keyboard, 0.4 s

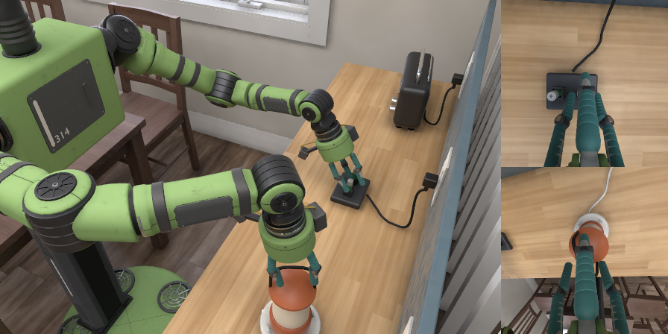R 63 625 417, 16 98 5, -5 6 -100, 55. L 241 757 769, 44 86 -24, -1 -26 -97, 36. Camera 823, -2 67 74, 100 3 0

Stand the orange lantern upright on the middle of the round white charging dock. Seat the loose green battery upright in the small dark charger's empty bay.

R> a17 r56 s2 z25 L> a34 r51 w15 z43
